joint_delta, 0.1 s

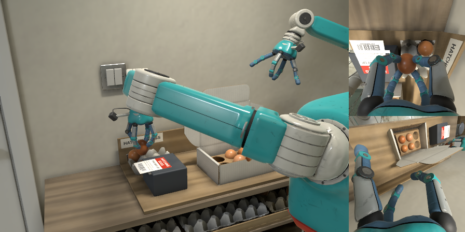R joints 96 57 -57 88 117 -85 35, 490 -130 1169, 6 49 -87, 91 33 25, 126, tips 0 -90 114, 20 0 123, 0 92 112, -20 0 123. L joints 97 58 -95 64 -70 83 60, 583 355 987, 1 0 -100, 79 61 0, 34, tips 0 24 122, 24 0 122, 0 -23 121, -23 0 121. Torso joints 415. Camera -304 722 1387, 83 -46 -31, -49 -87 -3

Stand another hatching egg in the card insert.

Rt500500500i501500500m500500500r500500500 L544538506614506517584485t500493497i486500494m500512495r510500496
